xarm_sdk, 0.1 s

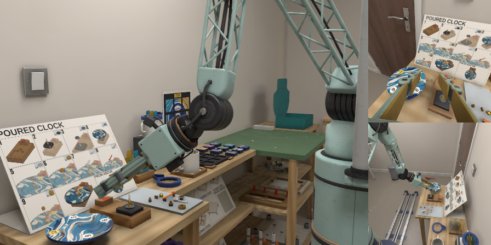R 534 604 922, 78 19 -59, 24 -97 -1, 64. Camera -109 1240 1212, 54 -83 -14, -84 -54 -1
arm.set_servo_cartesian([534.0, 603.5, 921.8, -179.2, -53.8, 13.0])
arm.set_gripper_position(310)

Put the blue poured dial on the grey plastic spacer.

arm.set_servo_cartesian([546.2, 656.7, 908.8, -178.0, -56.4, 20.0])
arm.set_gripper_position(502)
